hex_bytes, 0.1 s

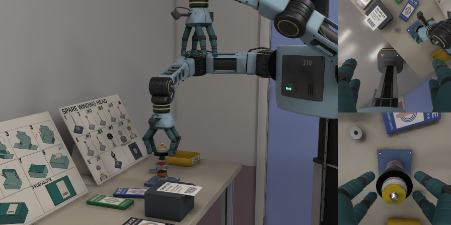R -27 377 1440, 0 100 0, -93 0 37, 60, tips 19 -38 131, 19 38 131, -19 38 131, -19 -38 131. L 90 40 1333, 0 100 0, -43 0 90, 112, tips 19 66 131, 19 -66 131, -19 -66 131, -19 66 131. Base. Camera 498, 0 17 99, 100 1 0

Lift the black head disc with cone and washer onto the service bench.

80080080080080080093C80084C8008007B48008007B680080084D801800800800800800800000800800800800800800800800800800800800800800800
